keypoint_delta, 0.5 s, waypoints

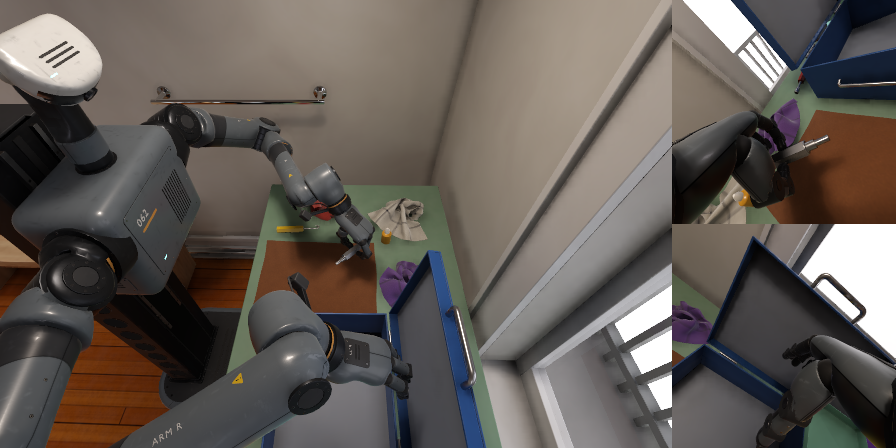R 34 566 171, 0 100 0, 100 0 -5, 96, tips 17 -13 122, 29 106 123, 6 107 125, -18 107 121. L 39 732 532, 1 100 1, -83 0 56, 6, tips 17 -31 107, 25 -62 108, 6 -45 63, -13 -42 56. Base. Camera 825, -2 76 65, 100 2 0

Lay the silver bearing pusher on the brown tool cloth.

L414534495498499487495499513t502495498i500506498m500500500r500501500 B500500500
